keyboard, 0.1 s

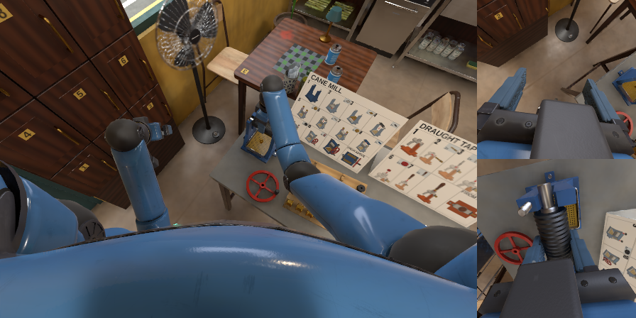R 110 731 501, 0 100 0, 56 0 83, 43. L -284 583 374, -11 82 56, 98 0 19, 94. Base. Camera 1708, 0 90 43, 100 0 0

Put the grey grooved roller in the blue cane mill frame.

R> f17 x10
